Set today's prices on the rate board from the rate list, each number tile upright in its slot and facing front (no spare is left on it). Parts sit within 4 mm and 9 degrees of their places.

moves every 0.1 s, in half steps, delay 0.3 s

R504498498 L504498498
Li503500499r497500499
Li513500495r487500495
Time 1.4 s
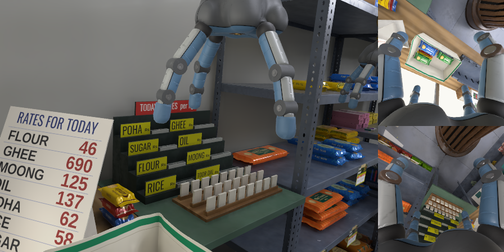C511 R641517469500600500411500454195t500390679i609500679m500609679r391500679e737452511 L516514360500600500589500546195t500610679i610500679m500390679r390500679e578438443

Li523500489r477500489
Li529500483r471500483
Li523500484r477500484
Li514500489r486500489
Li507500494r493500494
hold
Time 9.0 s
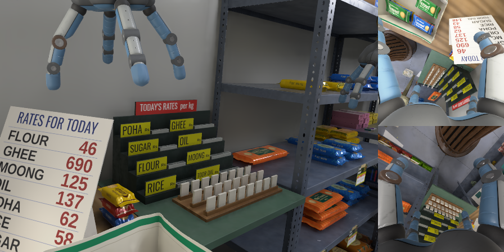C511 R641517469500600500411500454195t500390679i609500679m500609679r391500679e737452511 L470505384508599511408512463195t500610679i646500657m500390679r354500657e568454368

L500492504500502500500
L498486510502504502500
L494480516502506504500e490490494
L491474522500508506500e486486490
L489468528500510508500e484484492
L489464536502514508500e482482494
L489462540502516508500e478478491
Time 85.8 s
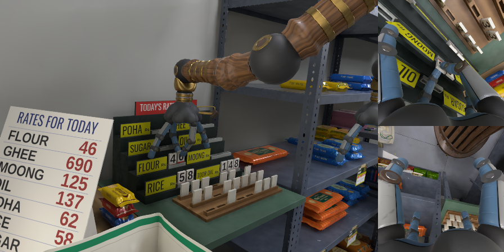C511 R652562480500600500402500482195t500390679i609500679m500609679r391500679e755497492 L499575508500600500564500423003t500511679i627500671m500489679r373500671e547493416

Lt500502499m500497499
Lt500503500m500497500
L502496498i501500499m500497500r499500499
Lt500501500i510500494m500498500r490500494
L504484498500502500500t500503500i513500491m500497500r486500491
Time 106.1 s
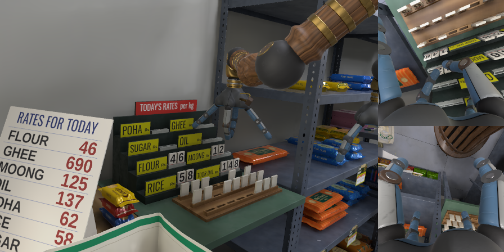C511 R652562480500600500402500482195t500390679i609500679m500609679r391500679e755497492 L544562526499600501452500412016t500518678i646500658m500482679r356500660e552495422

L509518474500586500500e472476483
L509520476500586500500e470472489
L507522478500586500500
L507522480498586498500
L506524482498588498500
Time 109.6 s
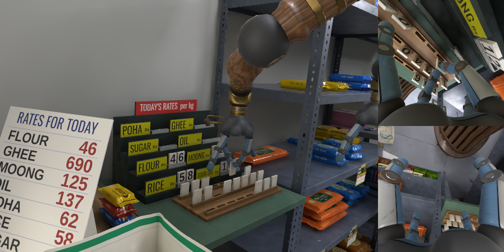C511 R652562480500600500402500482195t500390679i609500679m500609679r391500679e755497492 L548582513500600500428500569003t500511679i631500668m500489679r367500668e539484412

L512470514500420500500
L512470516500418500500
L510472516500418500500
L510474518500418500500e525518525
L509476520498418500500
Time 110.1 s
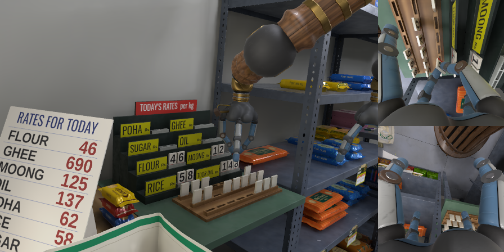C511 R652562480500600500402500482195t500390679i609500679m500609679r391500679e755497492 L550572517500600500400500509003t500511679i627500672m500489679r369500670e543489412

L509478522498418502500
L511480524500418502500
L509480526500418502500
L507484528500418500500e525512537
L505488530500418500500e523508537
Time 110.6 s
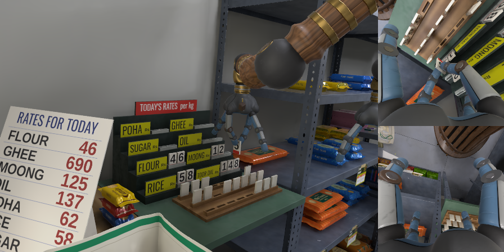C511 R652562480500600500402500482195t500390679i609500679m500609679r391500679e755496492 L552565523500600500424500435003t500511679i627500672m500489679r369500670e551495418

L503490530500418502500e525506539
L503494530500418502500e527506539
L501498532502418502500e527504539
L499504534502418502500e525500541
L495510536500424502500e521494543
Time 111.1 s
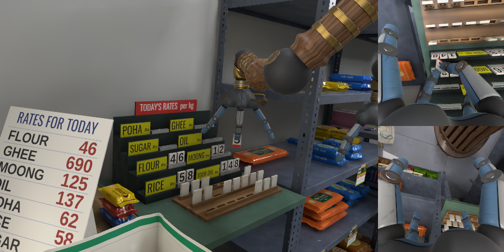C511 R652562480500600500402500482195t500390679i609500679m500609679r391500679e755497492 L553562531501600499493499400003t500511679i627500672m500489679r369500670e559499427

L487522544500440502500
L477532551502456502500
L477534543502474502500
L483528528502490502500
L492512512504498502500
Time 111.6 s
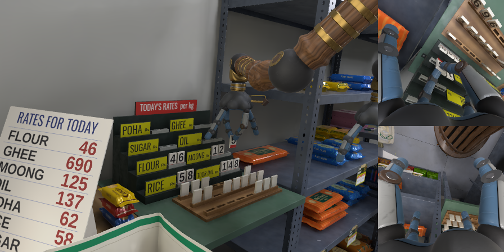C511 R652562480500600500402500482195t500390679i609500679m500609679r391500679e755497492 L550567543500600499558499418003t500511679i627500672m500489679r369500670e565498438

L498500500
hold
hold
hold
L504502500498500498500
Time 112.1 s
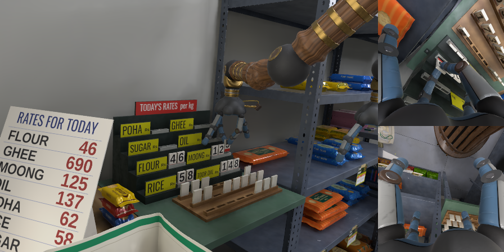C511 R652562480500600500402500482195t500390679i609500679m500609679r391500679e755497492 L546572548500600500565500424003t500511679i627500672m500489679r369500670e566495445

L504506500496500496500
L502506498
L500506496
L502508496
L502508498
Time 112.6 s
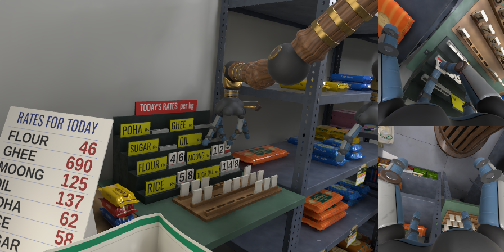C511 R652562480500600500402500482195t500390679i609500679m500609679r391500679e755497492 L547573548502600498564497424003t500511679i627500672m500489679r369500670e566494447

hold
L502498498500500500500
hold
hold
Lt500497498m500505497r497500498
Lt500499499m500502499r499500499
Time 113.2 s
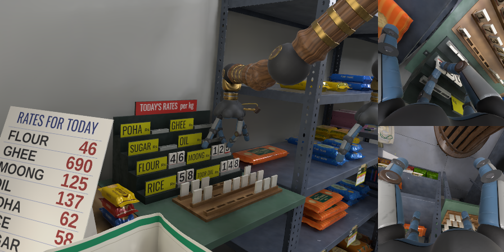C511 R652562480500600500402500482195t500390679i609500679m500609679r391500679e755497492 L547575548502600498564497424003t500511679i627500672m500489679r369500670e566494447

Lt500501500m500499500r499500500
Lt500501500m500499500
Lt500502500m500498500r501500501
Lt500503500m500497500r501500501
hold
Lt500501500i507500495m500498500r495500496
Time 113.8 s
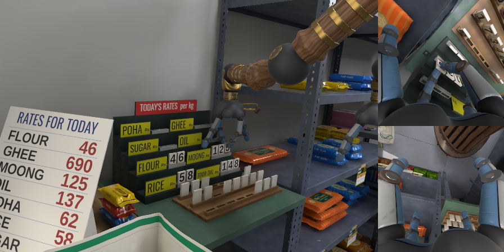C511 R652562480500600500402500482195t500390679i609500679m500609679r391500679e755497492 L547575548502600498564497424006t500513679i627500672m500487679r368500669e566494447

L502494498t500502500i513500491m500498500r493500495
L502474496500504500500t500502500i515500489m500497500r494500495
L502452490500510500500i512500491r488500490
L503442470500526500500i507500494r491500492e477498475
L505444452500542500500t500501500r490500492
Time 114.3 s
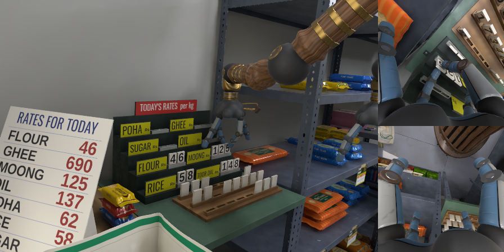C511 R652562480500600500402500482195t500390679i609500679m500609679r391500679e755497492 L547574548502600498564497423012t500516679i636500666m500484679r367500668e566494447

L503458444500560498500i502500498
L505476446500574498500r493500494
L505488448500584498500r495500496e473500459
L505494448500588498500e471496457
L501496448500588500500e471494457
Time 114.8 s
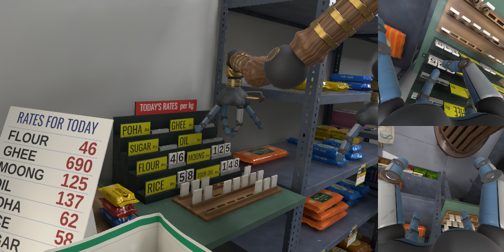C511 R652562479500600500402500482195t500390679i609500679m500609679r391500679e755497492 L547561539501600499530499405016t500518679i645500658m500482679r358500661e561496437

L503500448500586500500e473492457
L503502448500586498500e473490457
L503504448498588498500e471488459
L503508448498588500500e471486459
L503510450500586500500e471482457
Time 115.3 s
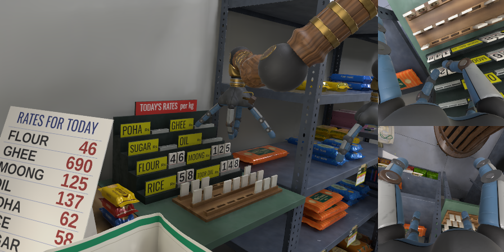C511 R652562480500600500402500482195t500390679i609500679m500609679r391500679e755497492 L548561525500600500450500413016t500518679i646500658m500482679r354500658e554497422

L505512450500586498500e471478457
L503514450500586498500e469476461
L503518452500586498500
L503522456500586500500
L503526458500586500500
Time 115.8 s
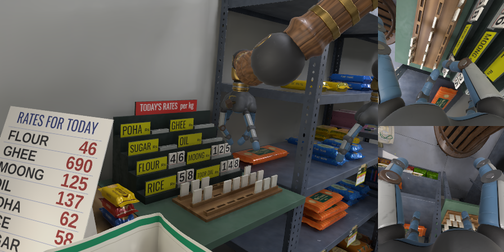C511 R652562480500600500402500482195t500390679i609500679m500609679r391500679e755496492 L548564511500600500402500480016t500518679i646500658m500482679r354500658e547493408

L505530458500584498500
L503546454500574500500
L503562454500560500500
L503564466500538500500
L503554480500520500500
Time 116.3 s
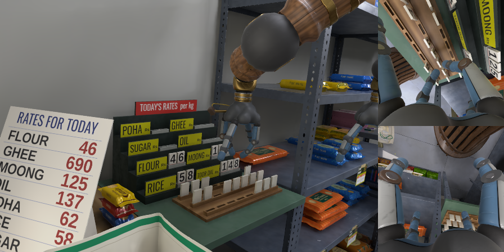C511 R652562480500600500402500482195t500390679i609500679m500609679r391500679e755497492 L549572500500600500418500557016t500518679i646500658m500482679r354500658e539486398

L502530492
L502508496
hold
hold
L502514500
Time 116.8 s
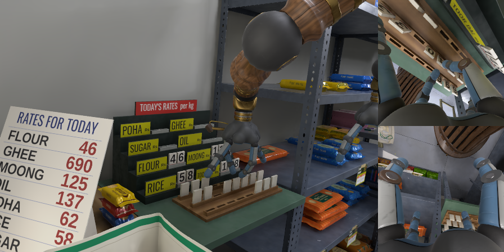C511 R652562480500600500402500482195t500390679i609500679m500609679r391500679e755497492 L549586494500600500436500577016t500518679i646500658m500482679r354500658e538485394

L502530500m500501500
L504530500t500497498i498500502m500506497r502500502
L504520498502500500500t500498500i501500500m500503500r500500499
L502508498t500496500m500505500
Lt500497501
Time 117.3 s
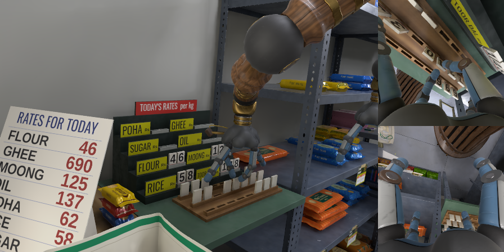C511 R652562480500600500402500482195t500390679i609500679m500609679r391500679e755497492 L549590494500600499436500576016t500518679i646500658m500482679r354500658e540487395

Lt500496500m500505500r497500497
L502498498t500495500m500505500
Lt500495500m500506500
Lt500498498i500500499m500504497r496500497
Lt500497497i497500503m500507494r500500499
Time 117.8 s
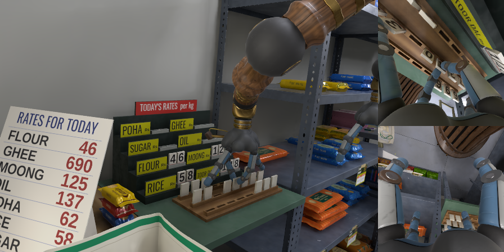C511 R652562480500600500402500482195t500390679i609500679m500609679r391500679e755497492 L549592494500600500436500576005t500513679i645500658m500488679r359500662e540488395

Li494500505m500507494r503500502
Lt500494498i495500504m500509496r506500505
L502492498i495500504r508500506
L502474498i494500505r508500506
L502454498500498500500i494500505r507500505
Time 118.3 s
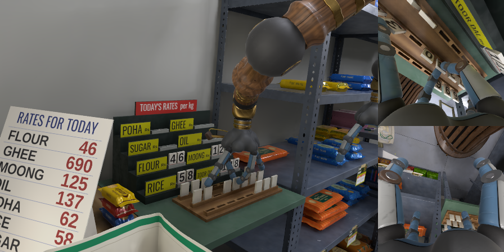C511 R652562480500600500402500482195t500390679i609500679m500609679r391500679e755497492 L549592494500600500436500576003t500512678i641500662m500489678r359500662e540488395

L500432498500492500500i496500503r507500504
L498418500500484500500i499500501
L486422504500466500500r505500503
L472440505498448500500
L466458507498432498500
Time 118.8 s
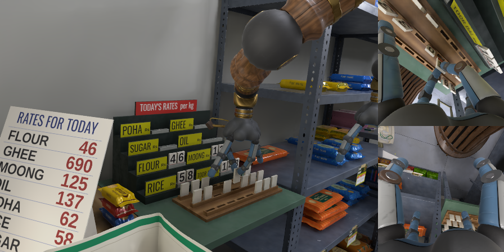C511 R652562480500600500402500482195t500390679i609500679m500609679r391500679e755497492 L549581494500600501432499574003t500511679i634500668m500489680r370500669e538485393

L464468509500424498500
L460474509500420500500
L460476509500418502500
L460478509500418502500
L460480509500420502500
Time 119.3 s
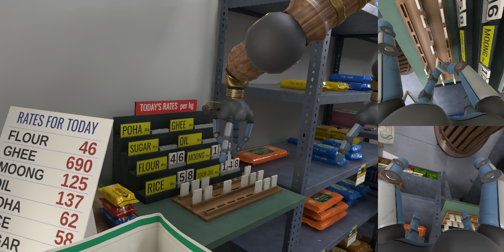C511 R652562480500600500402500482195t500390679i609500679m500609679r391500679e755497492 L540567496501600501403501524003t500511679i635500667m500489680r373500671e539486391

L458482509500420500500
L458484509500418500500
L458486511498418502500
L458486511500420502500e507506532
L458486511500420502500
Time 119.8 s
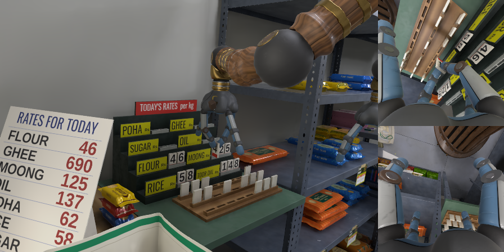C511 R652562480500600500402500482195t500390679i609500679m500609679r391500679e755497492 L528562499501600501415501448003t500511679i635500667m500489680r373500672e545493395

L458488511500418502500
L458490511500418502500
L456488511500418502500
L456488511500418502500e499492534
L454490511500420502500e495488536
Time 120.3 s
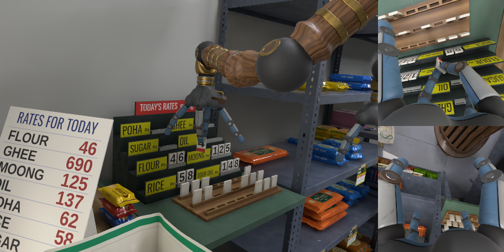C511 R652562480500600500402500482195t500390679i609500679m500609679r391500679e755497492 L515560502501600500477500403003t500511679i635500667m500489680r373500672e548496403

L444490515500424502500e489482542
L433492520500434502500e483472550
L421494526502454502500e475456555
L419500528502474502500e470446561
L435504524
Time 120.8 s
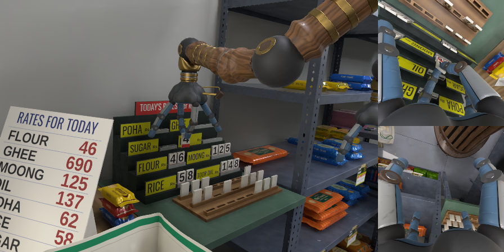C511 R652562480500600500402500482195t500390679i609500679m500609679r391500679e755497492 L500558506501600499550499413003t500511679i635500667m500489680r373500672e548494412

L460506517502498504500
L484502508
L498496500
hold
hold
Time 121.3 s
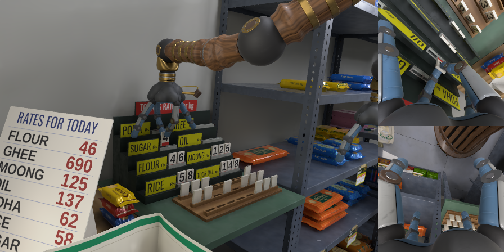C511 R652562480500600500402500482195t500390679i609500679m500609679r391500679e755497492 L483559513501600499565499424003t500511679i635500667m500489680r373500672e542483426

L502498498
L502500498498500500500
L502502498498500498500
L502504498498500498500
L502506496
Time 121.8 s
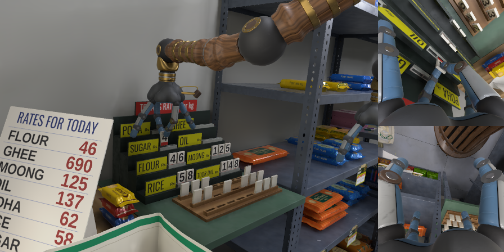C511 R652562480500600500402500482195t500390679i609500679m500609679r391500679e755497492 L483559513500600500565500424003t500511679i635500667m500489680r373500672e542483426

L504508498
L504508498
L504504498
hold
hold
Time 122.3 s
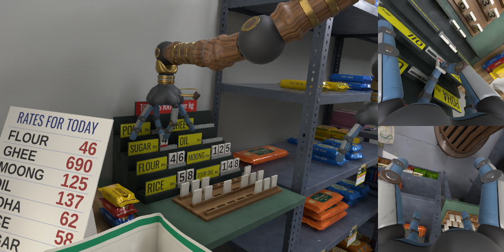C511 R652562480500600500402500482195t500390679i609500679m500609679r391500679e755497492 L483562513501600498565498424003t500511679i635500667m500489680r373500672e542482428

hold
Lt500497499m500505498
Lt500501500m500501500
Lm500499500
Lt500502499m500498499
Lt500502499m500497499
Lt500503500m500497500
Lt500503500i501500499m500496500r498500499
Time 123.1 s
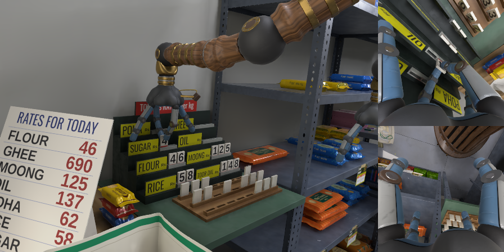C511 R652562480500600500402500482195t500390679i609500679m500609679r391500679e755497492 L483562513501600498565498424005t500513680i635500667m500488680r373500672e542482428

Lt500501500i506500495m500498500r490500493
L504488496t500502499i508500493m500497499r486500490
L506472494500502500500t500502500i509500493r486500490
L516466482500510500500i506500495r490500492
L533474465500520500500i504500497r494500495
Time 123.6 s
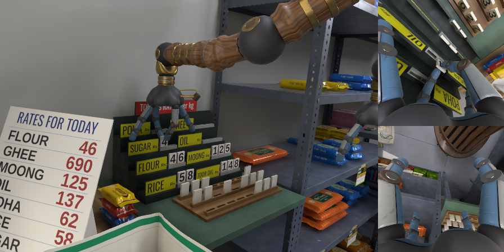C511 R652562480500600500402500482195t500390679i609500679m500609679r391500679e755497492 L483562513501600498565498424012t500516679i638500665m500484680r368500668e542482428

L543486453500536500500
L543494453500554498500r498500498e503522446
L539500459500568498500e499512452
L535504463500576498500i501500499r499500499e499508456
L535506465500580498500e497506458
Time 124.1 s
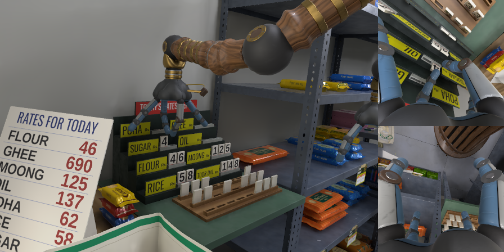C511 R652562480500600500402500482195t500390679i609500679m500609679r391500679e755497492 L490556505500600499547499412016t500518679i645500658m500482679r355500658e544488418

L533506465500582498500e495502460
L533506465500582498500i502500498e495500460
L533508465500582498500e495498462
L533510465500582498500e495496462
L533510467500580498500e493492462
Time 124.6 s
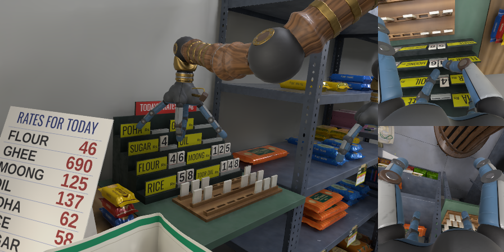C511 R652562480500600500402500482195t500390679i609500679m500609679r391500679e755497492 L499558496500600500474499403016t500518679i644500659m500482679r354500657e544491403

L533512467500580498500
L533514467500582498500
L531516467500582498500
L531518469500582498500
L529518469500582500500e485478468
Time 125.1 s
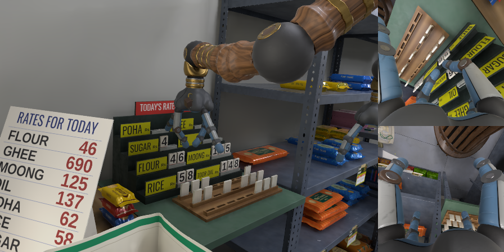C511 R652562480500600500402500482195t500390679i609500679m500609679r391500679e755497492 L507562487500600500413500450016t500518679i644500659m500482679r354500657e543491390

L529520471500582500500e483476470
L527524471500580498500e485476474
L529528473500580498500
L527538471502572500500
L531554469502562500500
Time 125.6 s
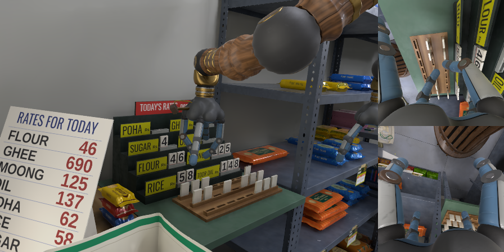C511 R652562480500600500402500482195t500390679i609500679m500609679r391500679e755497492 L515568479500600500404500527016t500518679i644500659m500482679r354500657e540486379

L527562471500544498500e498496490
L518558482500526498500e488486508
L508540492500512500500e486484512
L502516496e492492508
hold
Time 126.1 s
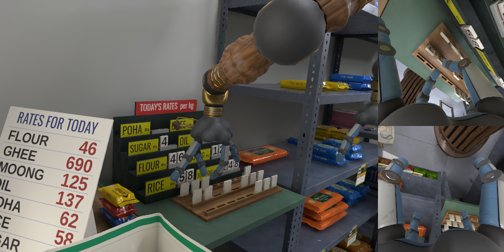C511 R652562480500600500402500482195t500390679i609500679m500609679r391500679e755497492 L522582472500600500433500575016t500518679i644500659m500482679r354500657e539483373

hold
hold
L504514500e492492514
L504530500t500499500i502500498e485484522
L502528500t500496498i500500499m500505498r502500502e492492518
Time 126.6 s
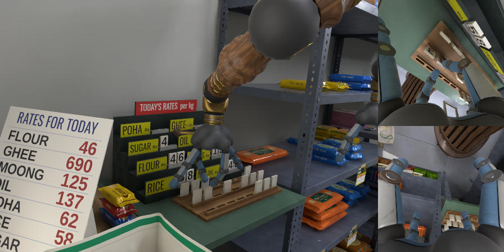C511 R652562480500600500402500482195t500390679i609500679m500609679r391500679e755497492 L522586471500600500436500577016t500518679i644500659m500482679r354500657e537480374

L502518498t500497500i502500498m500502500r499500500e500502510
L502508498t500495500m500505500
hold
Lt500495500m500504500
L502498498t500495500m500505500
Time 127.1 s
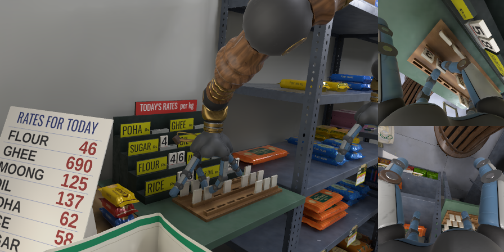C511 R652562480500600500402500482195t500390679i609500679m500609679r391500679e755497492 L522592471500600500436501577011t500515678i641500662m500485678r354500658e535479377

Lt500498500m500501500
Lt500498498i502500498m500506497r503500503
Lt500497497i498500501m500507495r507500506
Lt500495497i496500503m500509495r507500506
Li496500503m500507497r507500506
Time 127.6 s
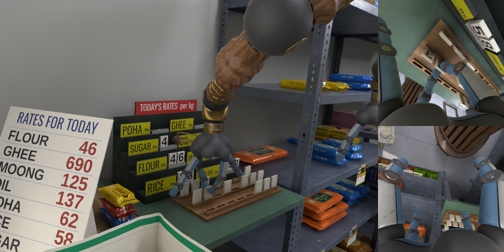C511 R652562480500600500402500482195t500390679i609500679m500609679r391500679e755497492 L522592471500600500436500577004t500511680i643500661m500487680r353500657e535479377

L502492498i499500501m500507497r507500506
L502472498502498500500i501500499
L502450500502494500500i502500499r503500502
L498428506500486500500
L494416512500474500500i498500501
